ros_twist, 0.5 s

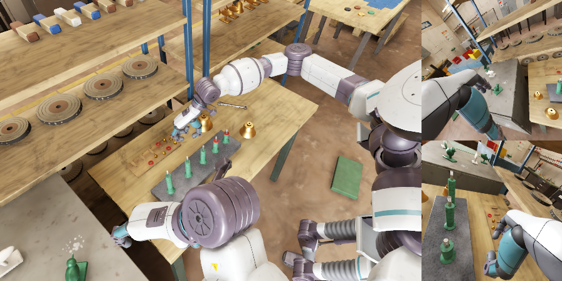R 773 -133 96, -14 5 -99, 85 53 -9, 19, tips 24 31 133, 25 86 135, 9 54 92. L 593 398 437, 0 -1 -100, -97 -24 0, 119, tips 21 14 152, 30 -130 154, 6 -130 154. Base. Camera 445 544 992, 20 -61 -77, -94 -34 3

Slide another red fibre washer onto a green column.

right_twist: {linear: {x: 0.155, y: 0.040, z: -0.095}, angular: {x: -0.06, y: -0.19, z: 0.14}}
right_gripper: {position: 0.019}
right_thumb: {thumb_x: 0.000, thumb_y: 0.000, thumb_z: 0.000}
right_index: {index_x: 0.000, index_y: 0.000, index_z: 0.000}
right_middle: {middle_x: 0.000, middle_y: 0.000, middle_z: 0.000}
left_twist: {linear: {x: 0.000, y: 0.000, z: 0.000}, angular: {x: 0.00, y: 0.00, z: 0.00}}
left_gripper: {position: 0.119}
left_thumb: {thumb_x: 0.000, thumb_y: 0.000, thumb_z: 0.000}
left_index: {index_x: 0.000, index_y: 0.000, index_z: 0.000}
left_middle: {middle_x: 0.000, middle_y: 0.000, middle_z: 0.000}
cmd_vel: {linear: {x: 0.000, y: 0.000}, angular: {z: 0.000}}
